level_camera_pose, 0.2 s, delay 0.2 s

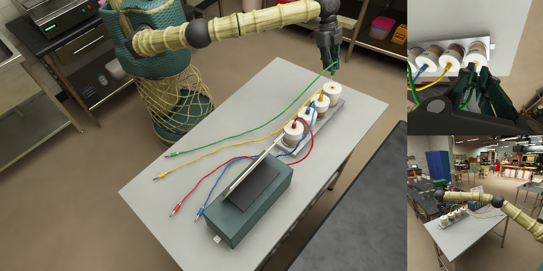R 406 756 871, 16 92 -36, 93 -2 37, 14. Camera 968, -12 79 60, 99 15 0
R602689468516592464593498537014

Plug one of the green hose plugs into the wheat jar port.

R604694465517589457591502541000
